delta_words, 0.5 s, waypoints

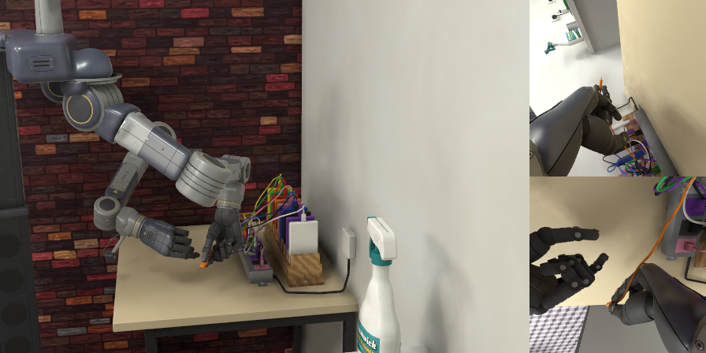R -147 641 1602, -42 48 -77, 28 87 40, 0, tips 15 38 124, 16 55 126, 7 45 63, -10 43 56, -22 42 51. L -191 653 1691, 81 39 43, -45 -4 89, 11, tips 15 -29 124, 16 -66 125, 6 -43 74, -10 -40 66, -21 -39 59. Base. Camera 739, 0 26 97, 100 1 0

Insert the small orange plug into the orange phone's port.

R left 3 up 2 near 11 tipaway 0t501512496i502488495m500500500r500499500l501499501 L right 0 close 1t500498500i500502500m500500499r500500500l500500500 B500500500
